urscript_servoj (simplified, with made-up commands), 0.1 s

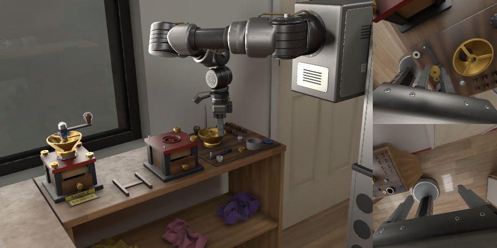R joints 130 40 -115 119 -78 27 166, 454 -282 368, 0 0 -100, 0 -100 0, 110. L joints 90 38 -114 123 -69 -13 46, 409 251 103, 0 -1 -100, 80 -60 1, 24. Torso joints 802. Base. Camera -781 1090 674, 81 -47 -35, -52 -85 -5
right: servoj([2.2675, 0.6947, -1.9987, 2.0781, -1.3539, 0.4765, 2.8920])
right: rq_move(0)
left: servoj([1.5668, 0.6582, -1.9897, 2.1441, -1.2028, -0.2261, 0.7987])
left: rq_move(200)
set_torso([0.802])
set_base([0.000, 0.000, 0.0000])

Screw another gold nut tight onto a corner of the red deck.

right: servoj([2.2674, 0.6952, -1.9989, 2.0792, -1.3539, 0.4755, 2.8925])
left: servoj([1.6194, 0.7804, -1.9756, 2.1966, -1.2461, -0.1892, 1.0400])
left: rq_move(255)
set_base([0.000, 0.000, -0.0003])
